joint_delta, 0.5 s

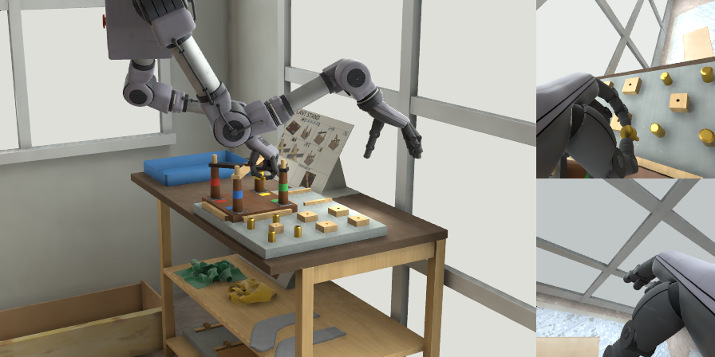R joints 22 -10 96 -10 -81 -1, 586 -210 1235, 0 0 -100, 100 0 0, 96, tips 15 -12 123, 26 105 124, 5 106 125, -16 106 122, -40 102 103. L joints -16 30 96 51 -47 -37, 363 387 1014, 0 0 -100, -87 50 1, 6, tips 14 -30 108, 22 -58 110, 5 -44 63, -12 -42 56, -28 -39 52. Torso joints 791. Base. Camera -13 -2113 1716, 15 95 -27, 99 -15 0

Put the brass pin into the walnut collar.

R500500500499500500500 L434723472767588437494t501495498i500506497m500500499r500500500l500500500 B500500500
